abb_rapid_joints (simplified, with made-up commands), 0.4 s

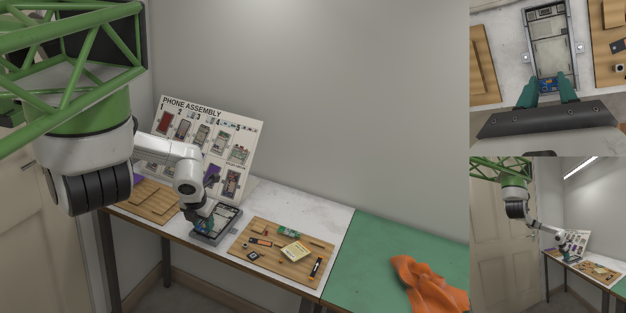R joints -52 80 114 114 -49 -62 116, 754 -43 842, 36 -7 -93, -20 -98 0, 39. Torso joints 464. Base. Camera -99 -337 1597, 84 21 -50, 27 -96 6
MoveAbsJ [-51.7,79.6,114.5,114.0,-49.3,-61.8,115.7], v10, fine, tool0;
g_MoveTo 39.4;
Set_torso [463.6];
Set_base [0.0,0.0,0.0];

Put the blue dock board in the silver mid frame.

MoveAbsJ [-51.7,79.5,114.5,113.9,-49.2,-61.7,115.7], v10, fine, tool0;
g_MoveTo 54.4;
